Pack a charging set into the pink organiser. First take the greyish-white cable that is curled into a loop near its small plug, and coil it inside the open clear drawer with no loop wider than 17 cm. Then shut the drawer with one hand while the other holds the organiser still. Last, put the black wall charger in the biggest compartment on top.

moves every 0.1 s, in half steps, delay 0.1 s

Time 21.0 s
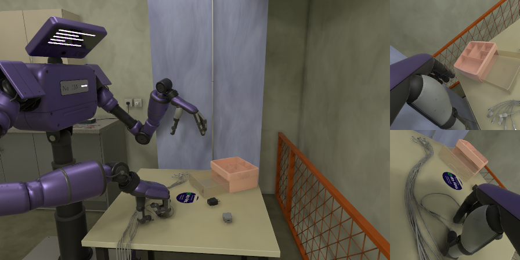C513 R447666521506600505581492558014t529552695i530608698m511576630r483570616l463569605e330582410 L483595658500600500401500510168t526518716i537318718m507317719r478316713l451319680e396613718

Rt500504501i500495500
Rt500504500i500494500
Rt500504500i500494500
Rt500504500i501494499
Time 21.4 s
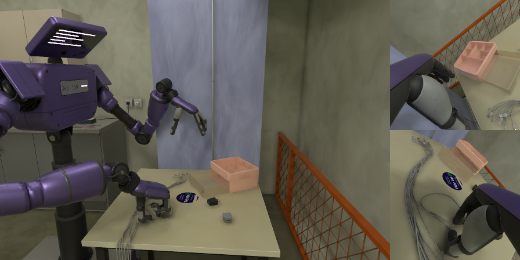C513 R447666521506600505581492558008t529555696i530604699m511575630r483570616l463569605e330582410 L483595658500600500401500510168t526518716i537318718m507317719r478316713l451319680e396613718

Rt500504500i500499499
Rt500504500
Rt500504500
Rt500504500
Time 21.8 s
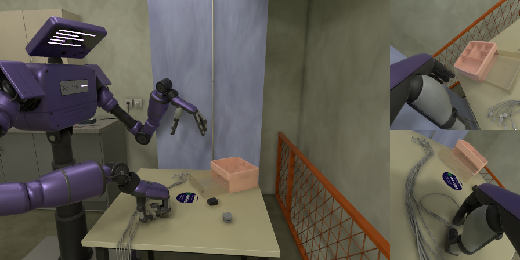C513 R447666521507600505581492558002t529560695i531601698m511576630r483570616l463569605e330582410 L483595658500600500401500510168t526518716i537318718m507317719r478316713l451319680e396613718

Rt500504501
Rt500503501
Rt500503501i500501501
Rt500503500
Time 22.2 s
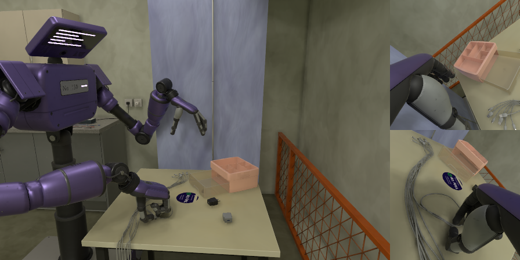C513 R447666521507600505581492558000t529565695i531602698m511576630r483570616l463569605e330582410 L483595658500600500401500510168t526518716i537318718m507317719r478316713l451319680e396613718

Rt500503500
Rt500503500
Rt500503500
hold
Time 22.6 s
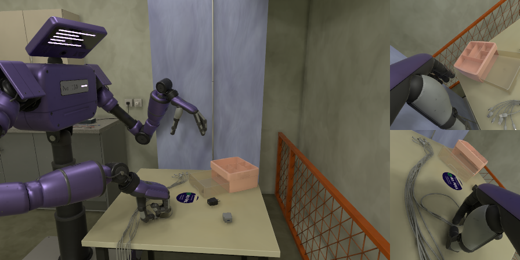C513 R447666521507600505581492558000t529568695i531602698m511576630r483570616l463569605e330582410 L483595658500600500401500510168t526518716i537318718m507317719r478316713l451319680e396613718

Rt500503500
hold
Rt500498500
Rt500501499i500497499m500500499r500500499l500500499
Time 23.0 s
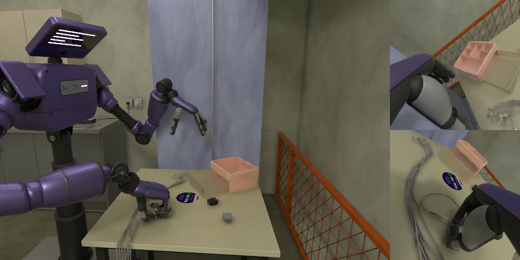C513 R447666521507600505581491558000t529571695i531602698m511576630r483570616l463569605e330582410 L483595658500600500401500510168t526518716i537318718m507317719r478316713l451319680e396613718

Ri500496499m500500496r500500496l500500496
Rt501503499m500500495r500500495l501500495
R496500499t501502499m500500495r500500495l501501496
R496496499m500500495r500501496l501501497
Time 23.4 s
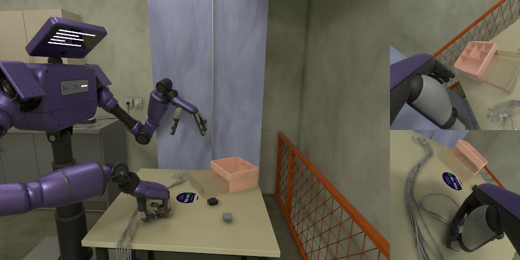C513 R447666522507600505581491558000t529570695i531600697m511576625r483570611l463569600e330582410 L483595658500600500401500510168t526518716i537318718m507317719r478316713l451319680e396613718

R496490499
R498482499t501503499i501497498m500501497r500501498l500500498
R497478501t501504499i501496498m500501497r499501497l500501498
R497472501r499502497l500501498
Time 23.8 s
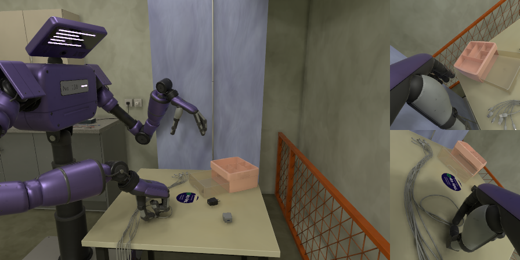C513 R447664521507600505581491558000t529570695i531600697m511577621r483571608l463570597e329581410 L484595658500600500401500510168t526518716i537318718m507317719r478316713l451319680e396613718

R499464504t500505498i500495498m500500497r500502497l501501498
R499458508t501506498m500500497r500501497l501500498
R502456511i501494497m500500497r500501497l501500498
R505454517t501507497i501493497m500501497l500501498
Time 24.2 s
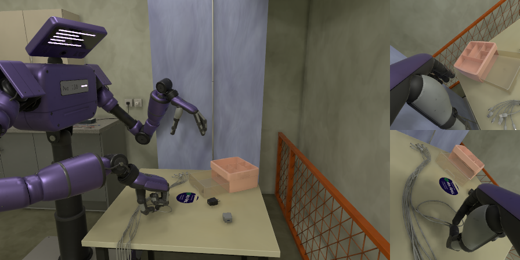C513 R447656522507600505581491558000t529570695i531600698m511577617r483573604l462571594e331579409 L484595658500600500401500510168t526518716i537318718m507317719r478316713l451319680e396613718

R506456519t501508497i501492497m500501497r499501497l500501498
R502466518i501492496r499501497l500501498
R502476513t502509496i502491496m500500498r500501497l501501498
R498488506t502510496i502490495m500500497r500502498l501501498
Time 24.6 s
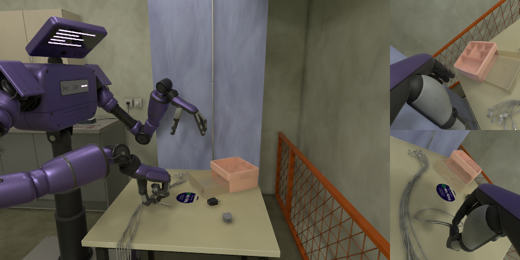C513 R448648526507600505581492558000t529571695i531600698m511578613r482574601l462572592e335579410 L484595658500600500401500510168t526518716i537318718m507317719r478316713l451319680e396613718

Rm500501497r500502498
Rt501508497i501492496l500500498
Rt501505498i501495498m500501499r499501498
Rt501504498 L497498501
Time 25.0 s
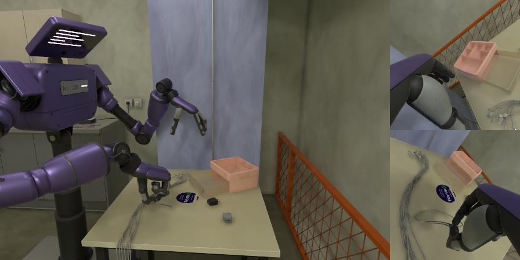C513 R448647526507600505581492558000t529571696i531600698m511579610r483575599l462573590e336579410 L484595658500600500401500510168t526518716i537318718m507317719r478316713l451319680e396613718

R499496502
R500492506
R500486511
R501478515
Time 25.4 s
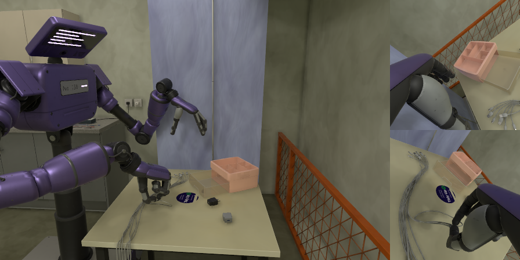C513 R448646527507600505581492558000t529571695i531600698m511579610r482575598l461573589e336579410 L484595658500600500401500510168t526518716i537318718m507317719r478316713l451319680e396613718

R501470522t501505498
R502464529t501506498i501494497
R502456535497500501500t501507497i501493496
R505448540t501508497i501491496
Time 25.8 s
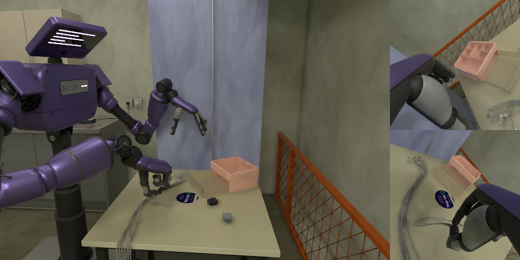C513 R449640532507600505581492557000t529571696i531600698m511579610r482575598l461573589e340579412 L483595658500600500401500510168t526518716i537318718m507317719r478316713l451319680e396613718

R506440549497500501500t502509496
R507432551t502510496i502490495
R507424558499500502500e587496548
R508418565499502504500e594492553
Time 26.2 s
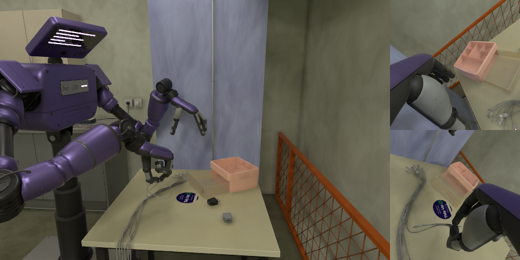C513 R451626542506600504582493557000t529571696i531600698m511579610r482575598l461573589e352581418 L484595658500600500401500510168t526518716i537318718m507317719r478316713l451319680e396613718

R510414567
R510414567497500501500i502489495
R508414567497500501500
R507414569
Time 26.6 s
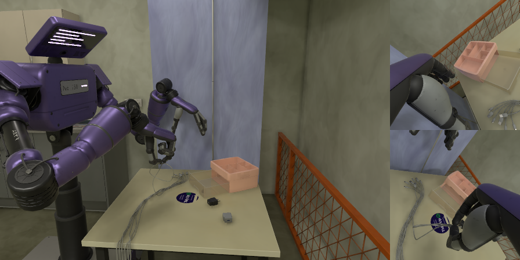C513 R453608556504600503583495555000t529571696i531600699m511579610r482575598l461573589e370578430 L483595658500600500401500510168t526518716i537318718m507317719r478316713l451319680e396613718

R509414569499500502500
R510414567499500502500
R510414567497500501500
R508414567
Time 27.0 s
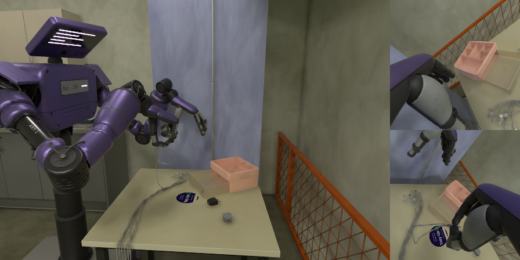C513 R456590571503600502584497555000t529571696i531600699m511579610r482575598l461573589e389571445 L484595658500600500401500510168t526518716i537318718m507317719r478316713l451319680e396613718

R508412567500500500500e568446571
R510412565500500500500
R513412564500502500500
R514414562
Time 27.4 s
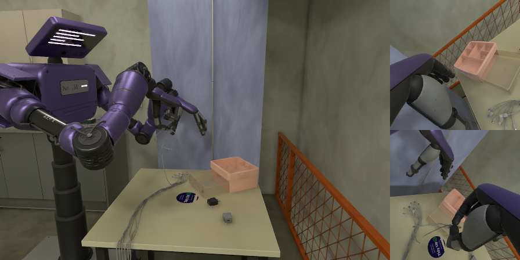C513 R458571585501600500584499554000t529571696i531600699m511579610r482575598l461573589e405559461 L484595658500600500401500510168t526518716i537318718m507317719r478316713l451319680e396613718

R508438543
R500474517
Rt501509496i501491495
Rt501508497i501492496
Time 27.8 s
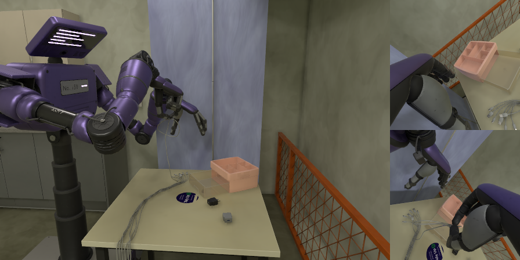C513 R460561593501600499584500554000t529571696i531600699m511579610r482575598l461573589e413549473 L483596658500600500401500510168t526518716i537318718m507317719r478316713l451319680e396613718

R498500499t501505498i501495497m500500499
hold
hold
hold
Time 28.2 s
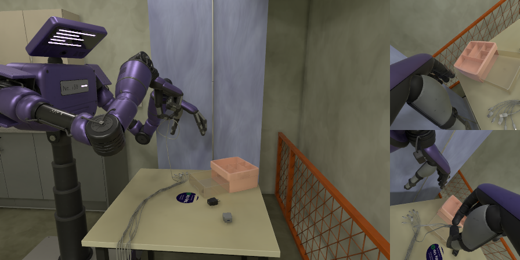C513 R460561592502600501584498554000t529571696i531600699m511579609r482575598l461573589e412550472 L484595658500600500401500510168t526518716i537318718m507317719r478316713l451319680e396613718

Rm500500501
R497496503499500502500
hold
hold
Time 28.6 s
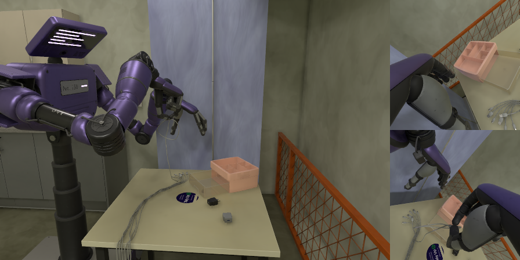C513 R460561593501600501584499554000t529571696i531600698m511579610r482575598l461573589e412550472 L484595658500600500401500510168t526518716i537318718m507317719r478316713l451319680e396613718

R506462524500502500500
R515424548500504500500
R521406561498504499500t501506498i501494497
R521408559498504499500t501507497i501492496
